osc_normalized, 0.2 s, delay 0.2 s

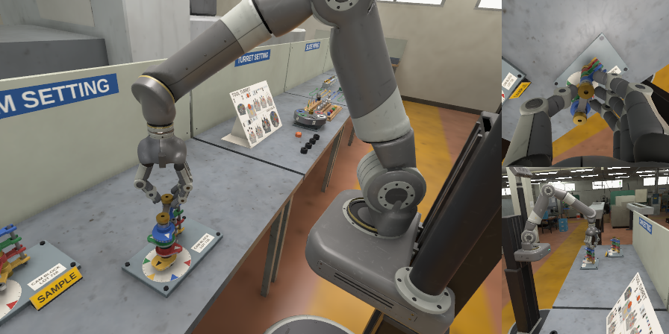R 532 234 1037, 0 0 -100, -64 -77 0, 29, tips 0 -26 176, 30 21 177, 0 26 178, -30 21 178. Base. Camera 37 608 1482, 47 -73 -50, -81 -58 9

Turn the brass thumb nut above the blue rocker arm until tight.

[0.002, 0.004, 0.000, 0.001, -0.002, 0.612, 0.49, 0.000, -0.007, 0.001, 0.000, 0.016, 0.000, 0.000, 0.010, 0.001, 0.000, 0.018, 0.000, 0.000, 0.000, 0.000]
